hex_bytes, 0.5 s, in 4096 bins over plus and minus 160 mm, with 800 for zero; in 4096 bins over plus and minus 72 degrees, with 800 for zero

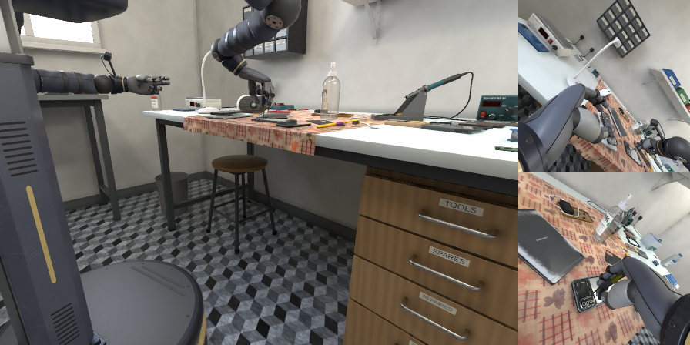R 14 40 960, 16 99 3, 99 -16 5, 3, tips 16 38 124, 24 58 125, 6 55 125, -10 40 59, -21 40 53. L -383 -48 1109, 97 0 -24, -24 0 -97, 35, tips 15 -22 124, 24 -72 125, 6 -72 125, -10 -40 66, -22 -39 59. Base. Camera 856, 0 29 96, 100 0 0

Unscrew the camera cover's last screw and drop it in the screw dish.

7EC80A802801842688FFF8008008008008008008008008007FA80A7F37FC80B7F1800800800800800800A3C800800800800800800800800800800800800800800800800800800
